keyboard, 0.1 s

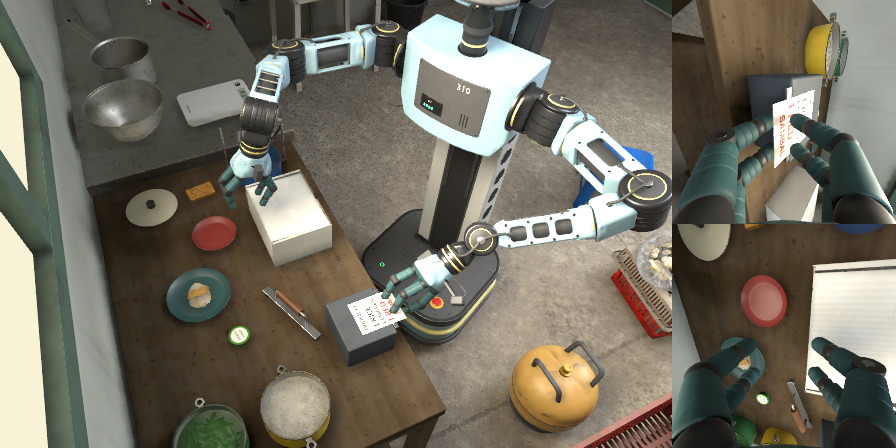R -204 858 801, -24 97 -11, 88 26 39, 57, tips 19 -36 131, 19 37 131, -19 36 131, -19 -36 131. L 126 931 567, -75 57 -33, -53 -82 -23, 13, tips 19 14 131, 19 -15 131, -19 -15 131, -19 15 131. Base. Camera 1012, 0 77 64, 100 0 0

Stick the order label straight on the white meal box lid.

R> x1 L> x9 thumb 0 -1 0 index 0 1 0 middle 0 1 0 ring 0 -1 0
